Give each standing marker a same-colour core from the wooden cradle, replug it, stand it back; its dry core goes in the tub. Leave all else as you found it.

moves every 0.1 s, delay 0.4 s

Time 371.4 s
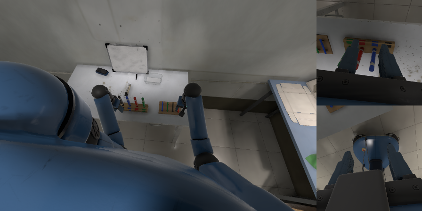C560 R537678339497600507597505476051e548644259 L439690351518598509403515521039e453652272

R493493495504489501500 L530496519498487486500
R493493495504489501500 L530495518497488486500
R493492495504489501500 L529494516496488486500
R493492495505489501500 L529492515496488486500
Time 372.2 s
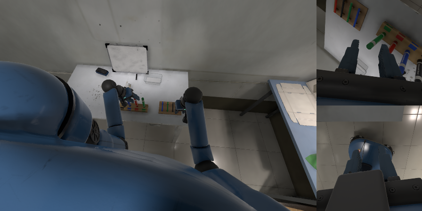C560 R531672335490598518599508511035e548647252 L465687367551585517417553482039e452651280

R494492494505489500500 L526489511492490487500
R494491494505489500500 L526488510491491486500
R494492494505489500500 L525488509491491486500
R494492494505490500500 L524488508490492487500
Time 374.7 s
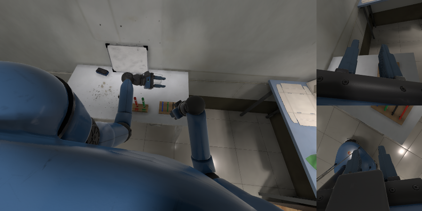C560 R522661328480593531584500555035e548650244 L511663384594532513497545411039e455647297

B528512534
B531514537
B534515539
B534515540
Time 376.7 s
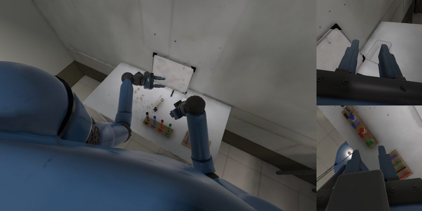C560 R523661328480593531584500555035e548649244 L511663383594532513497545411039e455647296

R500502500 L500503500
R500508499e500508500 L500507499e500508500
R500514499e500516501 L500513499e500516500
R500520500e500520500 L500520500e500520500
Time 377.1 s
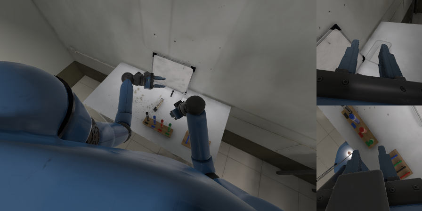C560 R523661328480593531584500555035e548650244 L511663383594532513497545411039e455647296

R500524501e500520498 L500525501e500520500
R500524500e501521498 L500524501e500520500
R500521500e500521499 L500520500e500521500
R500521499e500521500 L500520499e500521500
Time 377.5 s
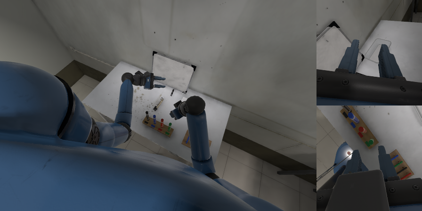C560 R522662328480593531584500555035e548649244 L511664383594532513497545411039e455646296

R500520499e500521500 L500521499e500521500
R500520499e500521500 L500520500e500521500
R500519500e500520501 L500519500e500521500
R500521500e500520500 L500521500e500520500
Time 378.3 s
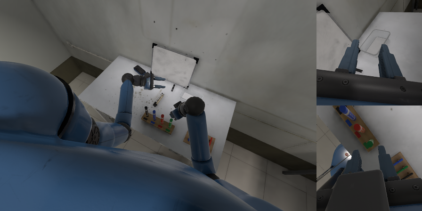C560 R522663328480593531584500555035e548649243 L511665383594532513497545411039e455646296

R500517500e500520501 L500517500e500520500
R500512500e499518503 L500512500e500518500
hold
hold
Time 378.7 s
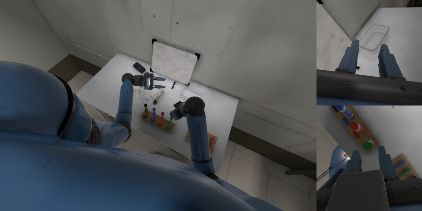C560 R522663328480593531584500555035e548650243 L511665383594532513497545411039e455647296

hold
L500501499
hold
R500501500
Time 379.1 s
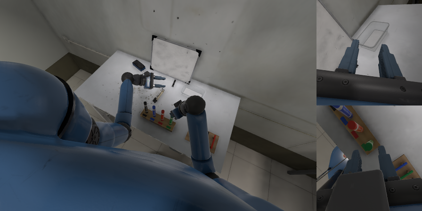C560 R522661328480593531584500555035e548650244 L511663383594532513497545411039e455647296

R500503499
R499507497
R498515498500499500500
R497523501
R497527504
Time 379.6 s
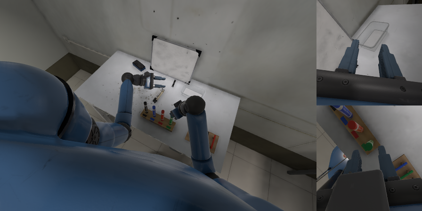C560 R522661328480593531584500555035e548650244 L511663383594532513497545411039e455647296

R497527504
R498519503
R499510501
R500504500
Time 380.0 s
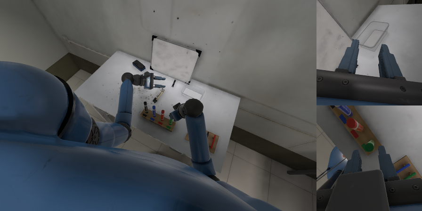C560 R522668328479593530583500556035e549650241 L511663383594532513497545411039e455647296

hold
hold
R500500500500500500465
hold
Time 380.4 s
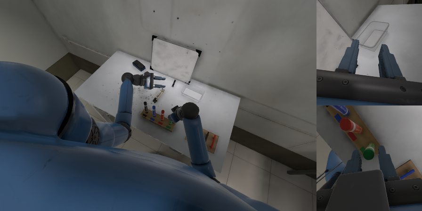C560 R521677329479593530583500556035e549651238 L511664383594532513497545411039e455647296

hold
hold
hold
hold
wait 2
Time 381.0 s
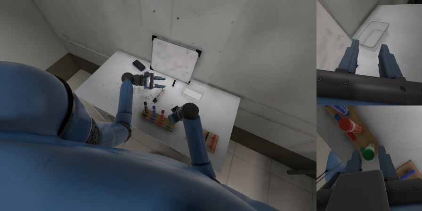C560 R521677329479593530583500556032e549651238 L511664383594532513497545411039e455647296

hold
hold
hold
R500497500
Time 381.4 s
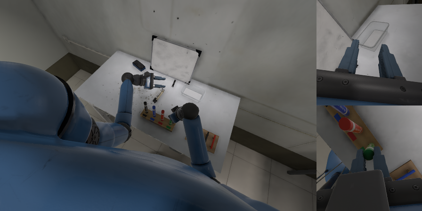C560 R521677329479593530583500556019e549651238 L511663383594532513497545411039e455647296

R500493500
R500485500
R500479500
R502478504
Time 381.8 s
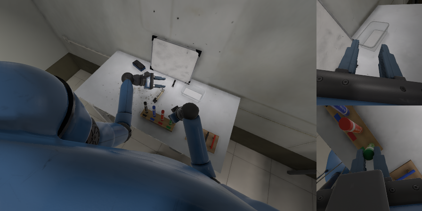C560 R521676329479593530583500556019e549651238 L511663383594532513497545411039e455647296

R504481510501501502500
R510487521504503505500
R516493532507505507500
R521494540509506509500 L503500498
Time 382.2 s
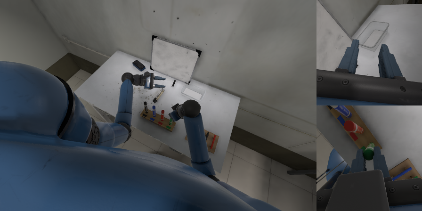C560 R521670329479593531583500556019e549650240 L511663383594532513497545411039e455647296

R525491543510507511500 L507500495
R527489542510508512500 L515500488500499500500
R526488539510508512500 L524499480
R522488532511508512500 L532500474499499500500
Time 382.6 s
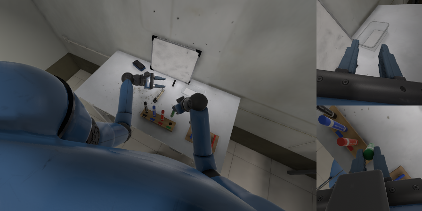C560 R526665340474589538586503551019e550649246 L511663383594532513497545411039e455647296

R517490524511508512500 L534499473
R509493515510507511500 L528499476500499500500
R503496506509506509500 L520500483
R500498502506505506500 L511500491
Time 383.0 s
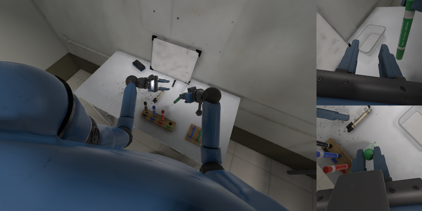C560 R538660358464576554590512542019e554647252 L519664377594533514497545411039e456649290

R499499501503502504500 L504500497
hold
R500500500 L500500500
hold
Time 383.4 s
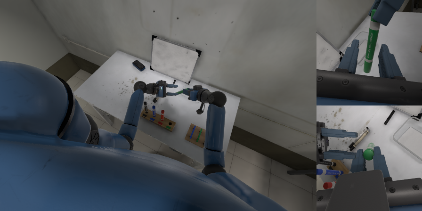C560 R541658363460562568591520535019e556648250 L530664368593533515498544410039e457651282

hold
R500499500501501500500
R500500500
R500500499500500500500
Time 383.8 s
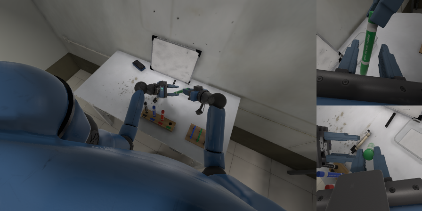C560 R541657364459560569591522535019e556648248 L531664367593533515498544410039e458651281

L500500499
hold
hold
L500499500
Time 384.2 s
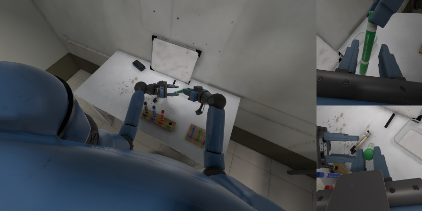C560 R541658364460559570591522534019e556649248 L531664367593533515498544410039e458651281

hold
L501500500
L504501500
R500500500 L510503501
L515505503
L518506503
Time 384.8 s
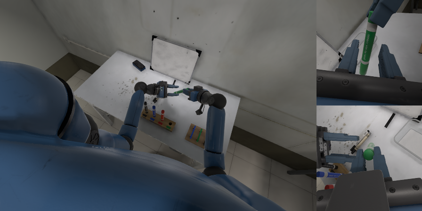C560 R541657364459559570591522535019e556649248 L531664367593533515498544410039e458651281

L517506502499499500500
L511503502
L505501501
L502500500
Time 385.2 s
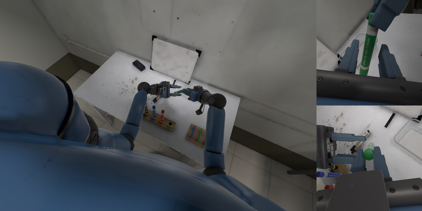C560 R541657364460559570591522535019e556649248 L536665368593533514498544410039e459651282

hold
hold
L500500500500500500461
hold
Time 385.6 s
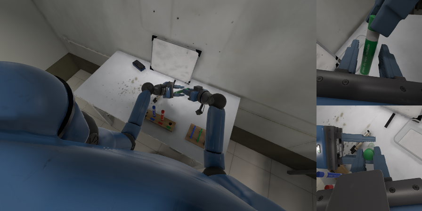C560 R541657364459559570591522535019e556649248 L540667368593533515499543410039e460650284

hold
hold
hold
hold
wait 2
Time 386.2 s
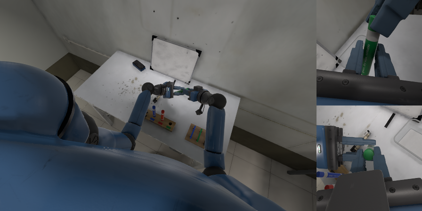C560 R541657364459559570591522535019e556649248 L540667369593533515499544410019e460650284

R500498499 L499501500
R501497499 L499503501
R502493497 L497506503500500500500
R504489495 L495509504
R504490495 L496508504
R502495498 L498504502
L499501501
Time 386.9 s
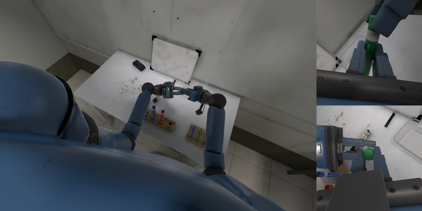C560 R541658364460560569591522534019e556649248 L540667369593532515499544410019e460650284

hold
L500500500
hold
R501500499
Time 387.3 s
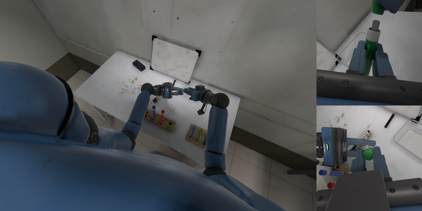C560 R543654362459559570591522535019e556649248 L539670370593533515499544410019e460650285

R504502499
R509505498499500499500 L501500501501500500500
R518511495497501498500 L504501505503500503500
R525518492494502496500 L507503509505499506500
R525528491491503493500 L511505514508498509500
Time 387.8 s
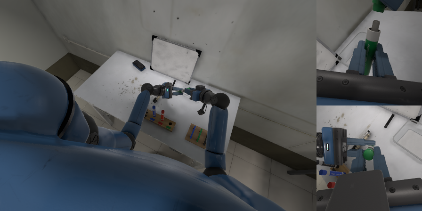C560 R543654362459559570591522535019e556649247 L539670370593533515499544410019e460650285

R522536491489505491500 L514508518511498511500
R517543491487505490500 L514508521512498512500
R514547492487505490500 L514507522512498512500
R513548492487505490500 L514507521512498513500
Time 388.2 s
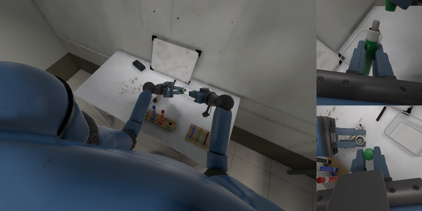C560 R552660359464565566593520531019e557649247 L541671373591537518497549413019e461650287

R514548491487505490500 L514508521512498513500
R514548491487505491500 L514507521512498512500
R513546491489504492500 L514506521512498512500
R511541492492503494500 L514506521512498513500
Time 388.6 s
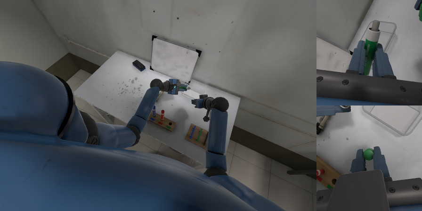C560 R559680356479581554597511521019e557649247 L548675382583549528489563423019e465648292

R508535494495502496500 L514506521512498513500
R504524497 L512506519511498511500
R502514499 L510504516509498509500
R501507499 L507502510506499506500
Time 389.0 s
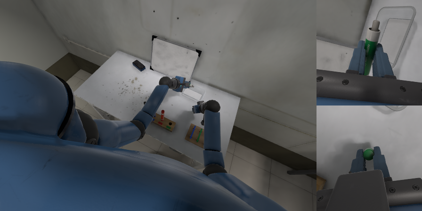C560 R565701352493592539599502514019e557648249 L554678392572557540478573435019e471645298

R500502500500500500515 L503501505503499503500
hold
L500500500
hold
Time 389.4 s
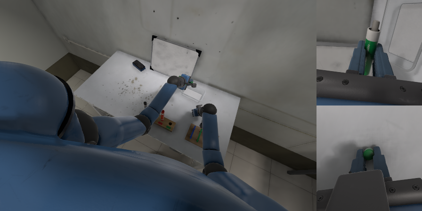C560 R566711350495593537599500513019e557648250 L560681399561561551468578446019e478641303

hold
hold
hold
hold
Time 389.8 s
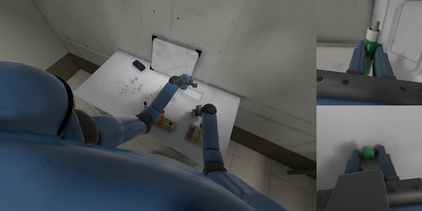C560 R566711350495593537599500513034e557648250 L560681400560561552467578447019e480640304

R500499499
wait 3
R499495500 L500500499501500502500
R499489500 L501501499503500504500
R500481499500502500500 L501503499506500508500
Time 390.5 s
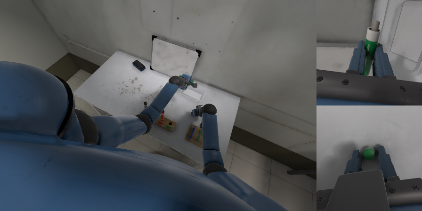C560 R566711350495593537599500513034e557648250 L560681400560561552467578447019e479641304

R500476496500504500496 L501506499509500512500
R499480486501508500500 L502507498511499514500
R498489474501512500500 L502506498511499515500
R496495461501514499500 L502505497511499515500
